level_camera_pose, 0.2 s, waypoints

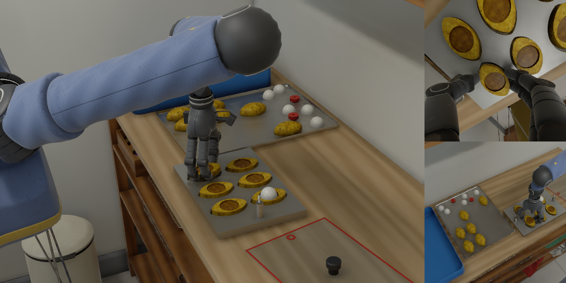R -70 910 1571, 1 100 1, -35 1 -94, 55, tips 0 -42 177, 15 28 178, -15 41 178. Base. Camera 958, -3 47 88, 100 6 0
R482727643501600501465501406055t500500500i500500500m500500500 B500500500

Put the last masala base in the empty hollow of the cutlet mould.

R482729643501600501465501406040t500504499i500496499m500497500
